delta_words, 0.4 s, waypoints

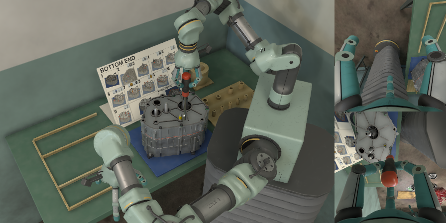R 72 896 1057, 0 100 0, 5 0 -100, 24, tips 0 -22 146, 16 9 145, -16 10 145. L -140 983 646, 0 100 1, -85 0 52, 142, tips 0 82 146, 71 -41 147, -71 -41 147. Base. Camera 1295, 0 70 71, 100 0 0

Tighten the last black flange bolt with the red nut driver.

R right 27 up 13 away 25 ccw 58 close 13t500510496i490494495m510492495 L right 0t500500500i500500500m500500500 B500500500
